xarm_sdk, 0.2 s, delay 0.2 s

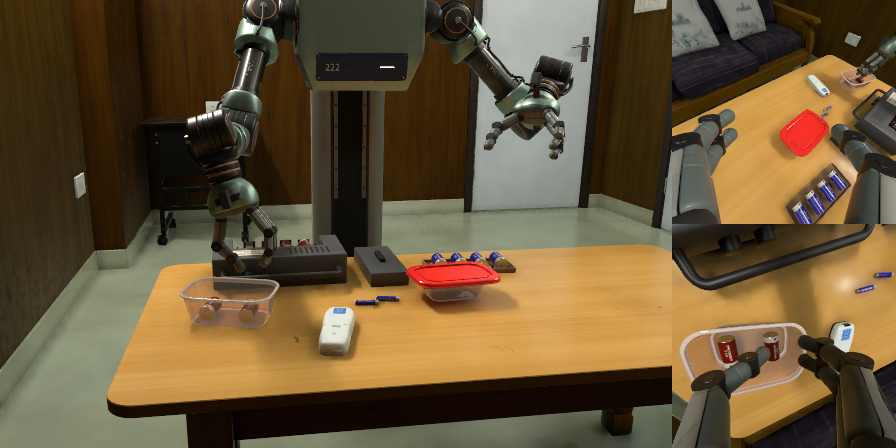R 609 -282 97, 16 26 -95, 21 93 29, 30, tips 0 -24 145, 12 23 147, -12 23 147. L 541 237 283, 63 -53 -56, -64 -77 0, 106, tips 0 62 145, 12 -61 147, -12 -61 147. Base. Camera 1639 -272 420, -96 13 -24, 14 99 0
right.set_servo_cartesian([608.9, -282.4, 97.1, 162.9, 5.6, 165.9])
right.set_gripper_position(204)
right.move_thumb(0.0, -24.1, 145.3)
right.move_index(11.5, 23.3, 147.0)
right.move_middle(-11.5, 23.2, 146.7)
left.set_servo_cartesian([541.1, 237.4, 283.2, -180.0, -55.9, -40.1])
left.set_gripper_position(715)
left.move_thumb(0.0, 62.0, 145.2)
left.move_index(11.5, -61.5, 146.8)
left.move_middle(-11.5, -60.8, 146.9)
base.move(0.0, 0.0, 0.0)

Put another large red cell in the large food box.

right.set_servo_cartesian([507.1, -250.9, 108.5, 164.6, 3.1, 172.6])
right.set_gripper_position(208)
right.move_thumb(0.0, -24.3, 145.3)
right.move_index(11.5, 23.1, 147.1)
right.move_middle(-11.5, 23.0, 146.6)
left.set_servo_cartesian([541.0, 237.4, 283.3, -179.8, -55.8, -40.2])
left.set_gripper_position(717)
left.move_thumb(0.0, 61.9, 145.3)
left.move_index(11.5, -60.7, 146.1)
left.move_middle(-11.5, -60.8, 147.0)
base.move(0.0, 0.1, 0.0)
